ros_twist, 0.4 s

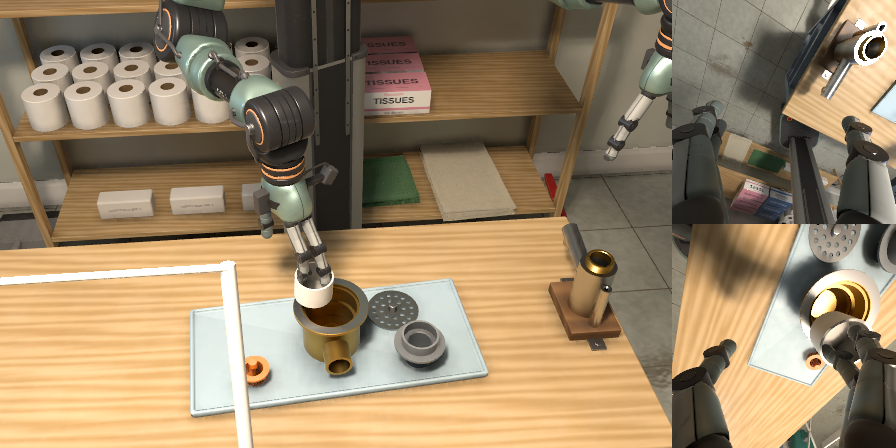R 444 -365 146, 0 0 -100, 100 10 0, 108, tips 0 -63 146, 12 76 145, -12 48 147. L 590 192 241, 0 0 -100, 0 -100 0, 126, tips 0 75 145, 12 -74 147, -12 -74 147. Camera 1123 -680 861, -65 38 -66, 51 86 -1

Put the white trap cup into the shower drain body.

right_twist: {linear: {x: 0.028, y: 0.051, z: -0.025}, angular: {x: 0.00, y: 0.01, z: -0.13}}
right_gripper: {position: 0.111}
right_thumb: {thumb_x: 0.000, thumb_y: 0.000, thumb_z: 0.000}
right_index: {index_x: 0.000, index_y: 0.005, index_z: -0.004}
right_middle: {middle_x: 0.000, middle_y: 0.006, middle_z: -0.003}
left_twist: {linear: {x: 0.001, y: 0.002, z: -0.001}, angular: {x: 0.00, y: 0.00, z: 0.00}}
left_gripper: {position: 0.126}
left_thumb: {thumb_x: 0.000, thumb_y: 0.000, thumb_z: 0.000}
left_index: {index_x: 0.000, index_y: 0.000, index_z: 0.000}
left_middle: {middle_x: 0.000, middle_y: 0.000, middle_z: 0.000}
